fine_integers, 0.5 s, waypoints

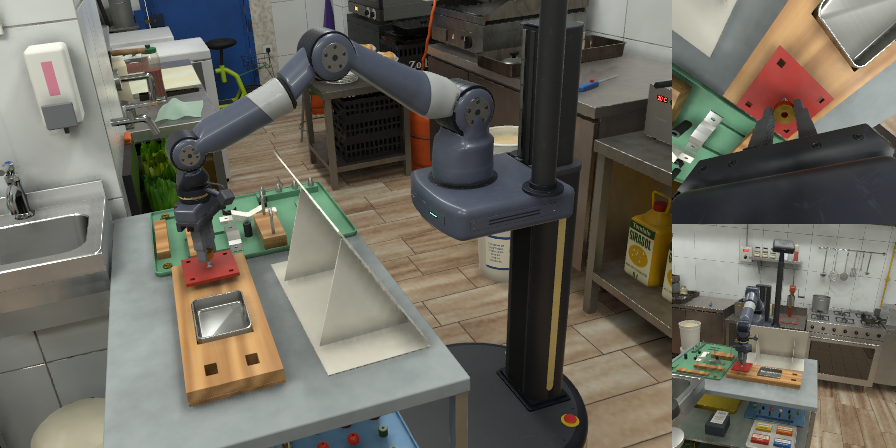R 688 77 949, -1 0 -100, 51 86 -1, 29. Base. Camera 713 1295 1556, -22 -87 -43, -95 28 -8
68755,7694,94891,-8310,-30233,57,2945,0,0,0

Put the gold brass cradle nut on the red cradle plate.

68563,7752,94491,-8274,-30240,63,2576,8,-60,-1
